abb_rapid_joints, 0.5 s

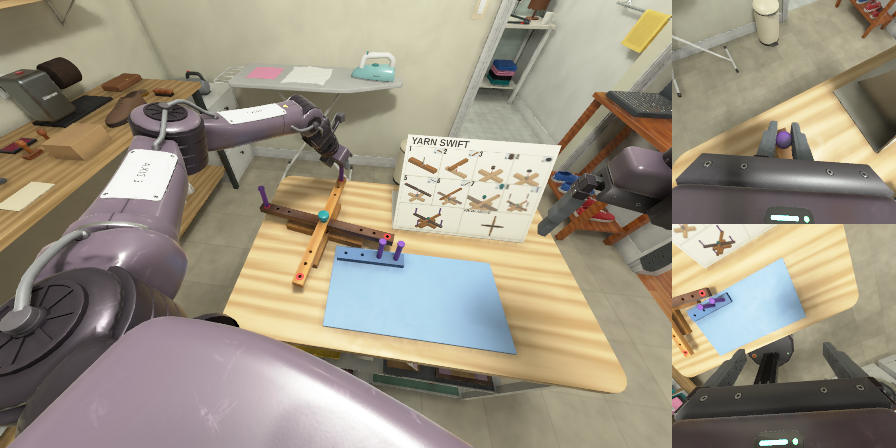R joints -32 146 55 103 -83 44 147, 454 -189 376, 0 0 -100, 0 -100 0, 110. L joints 91 45 -107 62 -41 4 99, 733 334 137, 56 -13 -82, -23 -97 0, 19. Torso joints 776. Base. Head 28 51. Camera 124 37 641, 56 30 -78, 47 -88 0
T_ROB_R: MoveAbsJ [-32.3,146.2,55.0,103.1,-83.2,44.5,147.1], vmax, fine, tool0;
T_ROB_R: g_MoveTo 110.0;
T_ROB_L: MoveAbsJ [91.5,45.1,-107.1,62.4,-41.0,3.9,98.9], vmax, fine, tool0;
T_ROB_L: g_MoveTo 18.7;
Set_torso [775.9];
Set_base [0.0,0.0,0.0];
Set_head [28.2,50.6];

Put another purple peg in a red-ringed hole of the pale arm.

T_ROB_L: MoveAbsJ [91.5,44.8,-106.9,62.7,-41.2,3.4,99.3], vmax, fine, tool0;
T_ROB_L: g_MoveTo 0.2;
Set_base [0.0,0.1,0.0];
